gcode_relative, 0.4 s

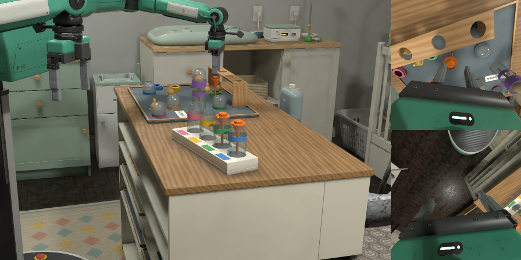R 421 -270 1097, 0 0 -100, 0 100 0, 110. L 469 680 982, -1 0 -100, 13 -99 0, 44. Base. Camera 1116 -1316 1385, -33 90 -30, 94 35 1

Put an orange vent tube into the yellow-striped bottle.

T1 G91 G1 X-0.1 Y0.4 Z0.1
T2 G91 G1 X-5.0 Y13.7 Z-1.2 A0.2 B0.2 C1.0 S43.7
